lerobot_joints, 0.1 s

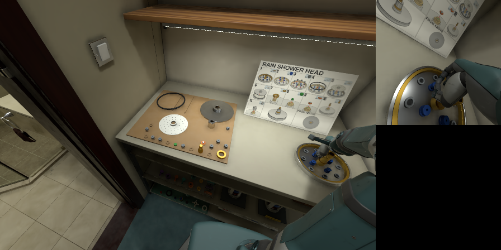R joints 34 14 116 11 0, 513 -283 25, 2 -1 -100, 83 -55 2, 0, tips 17 40 107, 19 52 108, 7 44 74. Torso joints 478. Base. Camera 18 192 581, 68 17 -72, 24 -97 0
{"j1.pos": 33.6, "j2.pos": 14.3, "j3.pos": 115.9, "j4.pos": 11.4, "j5.pos": 0.0, "grip.pos": 0, "thumb_x.pos": 17.5, "thumb_y.pos": 40.4, "thumb_z.pos": 107.2, "index_x.pos": 19.4, "index_y.pos": 51.9, "index_z.pos": 108.5, "middle_x.pos": 6.5, "middle_y.pos": 43.8, "middle_z.pos": 73.7, "t1.pos": 477.6, "forward.pos": 0.0, "left.pos": 0.0, "turn_left.pos": 0.0}

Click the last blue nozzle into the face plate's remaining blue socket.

{"j1.pos": 33.6, "j2.pos": 15.1, "j3.pos": 116.2, "j4.pos": 10.3, "j5.pos": 0.1, "grip.pos": 0, "thumb_x.pos": 17.5, "thumb_y.pos": 42.4, "thumb_z.pos": 104.2, "index_x.pos": 19.4, "index_y.pos": 47.9, "index_z.pos": 105.5, "middle_x.pos": 6.6, "middle_y.pos": 43.8, "middle_z.pos": 71.8, "t1.pos": 477.5, "forward.pos": 0.0, "left.pos": 0.0, "turn_left.pos": 0.0}
